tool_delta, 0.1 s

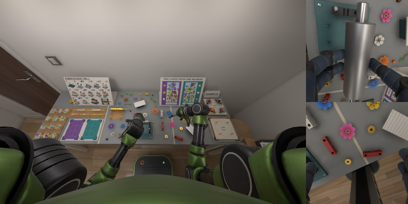R 199 728 300, 0 100 0, 92 0 -39, 126, tips 0 -74 145, 12 72 147, -12 73 147. L -95 743 295, 1 97 26, 0 -26 97, 33, tips 0 25 145, 12 -25 146, -12 -25 146. Base. Head 0 57. Camera 938, 0 84 54, 100 0 0

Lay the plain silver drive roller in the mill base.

R500502500500500501500t500500500i500500500m500499500 L503499502500500500485t500477492i500521492m500521492
